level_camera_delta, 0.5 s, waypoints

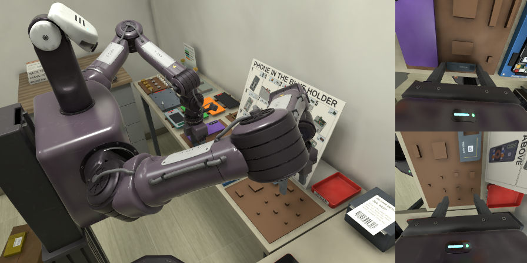R 203 635 575, 0 100 -1, 89 0 46, 61. L -76 699 869, 0 100 0, 46 0 -89, 74. Base. Camera 723, -7 58 81, 99 11 0

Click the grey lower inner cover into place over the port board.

R500500500501501500500 L501489499500500500492 B501500500
